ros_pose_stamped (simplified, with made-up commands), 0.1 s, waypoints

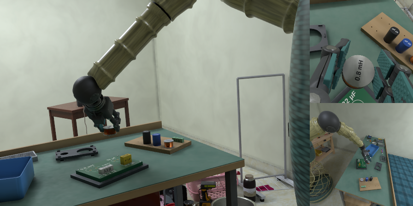R 898 -199 143, 35 -69 -64, -90 -44 -1, 46. Camera -1 696 421, 60 -78 -17, -80 -60 -8
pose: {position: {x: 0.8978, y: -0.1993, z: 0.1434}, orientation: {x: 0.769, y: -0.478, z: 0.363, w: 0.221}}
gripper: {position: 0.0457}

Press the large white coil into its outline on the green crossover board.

pose: {position: {x: 0.8871, y: -0.1653, z: 0.1430}, orientation: {x: 0.729, y: -0.537, z: 0.344, w: 0.249}}
gripper: {position: 0.0360}
